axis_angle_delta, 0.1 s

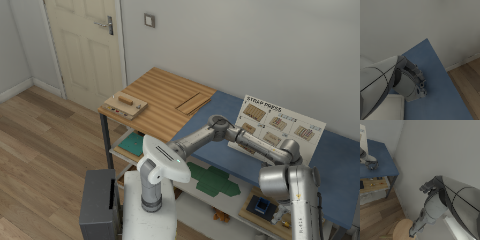R 482 -120 404, -1 0 -100, 100 -5 -1, 104, tips 9 -10 133, 25 112 135, 7 113 135, -11 113 131. L 782 279 16, 0 0 -100, -89 46 0, 24, tips 15 -31 135, 25 -70 135, 7 -70 136, -11 -43 71. Base. Camera 48 -630 1258, 10 75 -65, 99 -11 4

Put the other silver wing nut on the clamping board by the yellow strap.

right position: 0.0 0.0 0.0; thumb: 0.0 0.0 0.0; index: 0.0 0.0 0.0; ring: 0.0 0.0 0.0
left position: 0.0 0.0 -0.1; gripper: 1.8; thumb: 0.1 -0.5 0.0; index: 0.0 0.4 0.0; middle: 0.0 0.4 0.0; ring: 0.0 0.0 0.1
